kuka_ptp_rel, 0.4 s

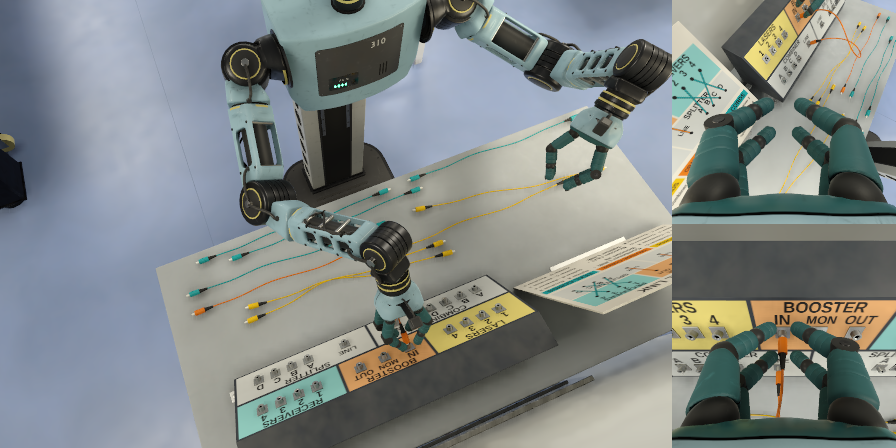R joints 62 15 -39 78 29 -93 122, 668 -135 174, 55 0 -83, 1 -100 0, 14, tips 19 -15 131, 19 15 131, -19 15 131, -19 -15 131. L joints 52 44 -9 100 87 -101 66, 525 240 299, 36 -61 -71, -86 -50 0, 20, tips 19 18 131, 19 -18 131, -19 -17 131, -19 17 131. Torso joints 641. Base. Camera 768 -290 1075, -37 12 -92, 37 93 -3

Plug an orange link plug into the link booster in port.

R: PTP_REL {A1 -2.69, A2 1.58, A3 -0.43, A4 4.40, A5 -2.48, A6 2.18, A7 1.73}
R: GRIP(13.0)
L: GRIP(19.8)
